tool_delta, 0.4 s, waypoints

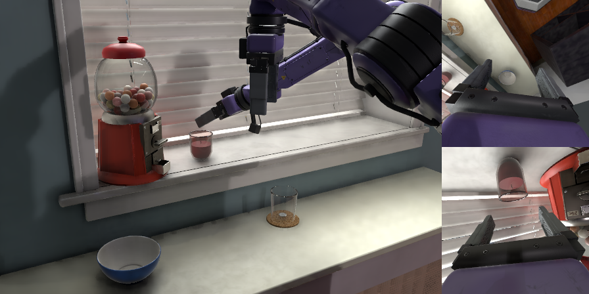R -28 315 1194, -70 53 48, -57 0 -82, 94. L 80 171 768, 0 100 0, -29 0 -96, 94. Camera 1273, 0 32 95, 100 0 0

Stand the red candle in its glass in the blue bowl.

R531500567
